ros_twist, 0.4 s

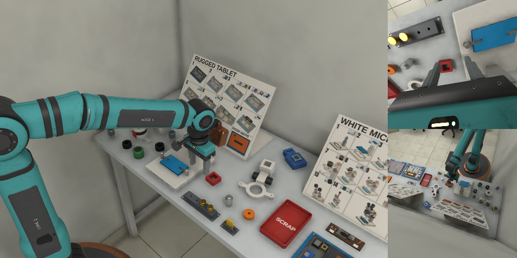R 579 -73 78, 0 0 -100, -5 100 0, 58. Base. Camera 28 -745 934, 49 61 -62, 77 -64 -3

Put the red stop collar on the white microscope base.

twist: {linear: {x: 0.068, y: -0.049, z: -0.057}, angular: {x: -0.01, y: 0.01, z: -0.11}}
gripper: {position: 0.058}
cmd_vel: {linear: {x: 0.000, y: 0.000}, angular: {z: 0.000}}
